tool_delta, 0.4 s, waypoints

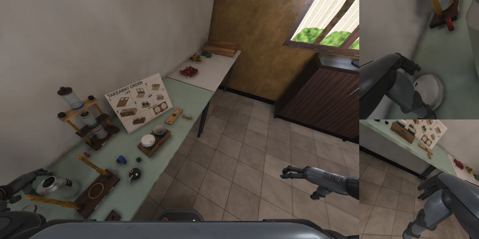R 493 551 121, -1 100 2, -64 -2 77, 92, tips 17 -7 124, 29 101 124, 6 101 124, -13 40 67. L -714 693 156, -1 100 2, 22 2 -98, 96, tips 17 10 123, 29 -101 125, 6 -103 125, -13 -40 66. Base. Head 0 49. Camera 1529, 0 75 66, 100 0 0

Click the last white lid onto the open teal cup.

R500500500t500499500i500500500m500500500r500500499 L500500520500500500499t500500500i501498500m500500500r500500500 B500500500
